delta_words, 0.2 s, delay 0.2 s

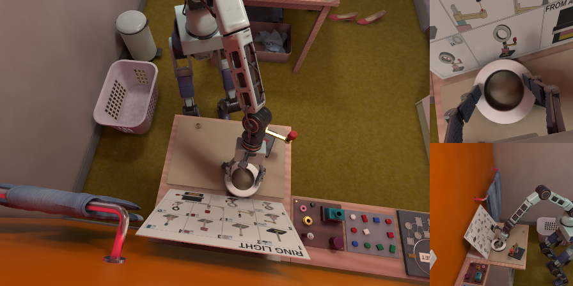R 90 813 158, -7 90 -43, -99 0 15, 96. Base. Camera 1648, -2 94 35, 100 2 0

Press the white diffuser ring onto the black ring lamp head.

R left 1 up 26 near 24 tipnear 3 cw 11 tipleft 1 close 34 B500500500
